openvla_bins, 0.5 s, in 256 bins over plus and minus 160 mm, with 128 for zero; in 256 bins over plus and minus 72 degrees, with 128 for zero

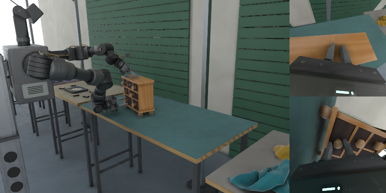R -142 33 1722, 88 -17 45, -30 -92 24, 34. L -57 -144 1662, 79 55 27, 14 27 -95, 20. Base. Camera 574, -3 -96 -27

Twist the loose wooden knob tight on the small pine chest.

129 127 129 124 129 126 1 128 128 128 128 128 128 47 128 128 128
